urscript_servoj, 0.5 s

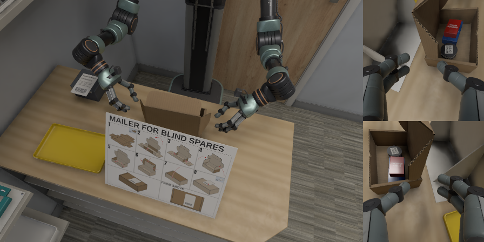R joints 31 13 80 59 -85 12, 646 -165 160, 35 71 -61, 94 -24 26, 45, tips 0 -31 146, 12 31 147, -12 31 147. L joints 32 14 78 60 -86 10, 648 176 158, 34 -71 -62, -94 -22 -26, 45, tips 0 31 145, 12 -30 147, -12 -31 146. Torso joints 741. Base. Camera 1144 133 905, -52 -10 -84, -22 98 1
servoj([0.5400, 0.2337, 1.3951, 1.0287, -1.4913, 0.2118]) # right
rq_move(164) # right
set_thumb([0.000, -0.031, 0.146]) # right
set_index([0.012, 0.031, 0.147]) # right
set_middle([-0.012, 0.031, 0.147]) # right
servoj([0.5602, 0.2529, 1.3564, 1.0481, -1.5026, 0.1802]) # left
rq_move(165) # left
set_thumb([0.000, 0.031, 0.145]) # left
set_index([0.012, -0.030, 0.147]) # left
set_middle([-0.012, -0.031, 0.146]) # left
set_torso([0.741])
set_base([0.000, 0.000, 0.0000])

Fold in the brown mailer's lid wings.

servoj([0.5515, 0.2283, 1.3828, 1.0174, -1.4901, 0.1938]) # right
rq_move(165) # right
servoj([0.5724, 0.2471, 1.3433, 1.0384, -1.5009, 0.1592]) # left
set_thumb([0.000, 0.030, 0.145]) # left
set_index([0.012, -0.031, 0.147]) # left
set_base([0.000, 0.000, -0.0005])
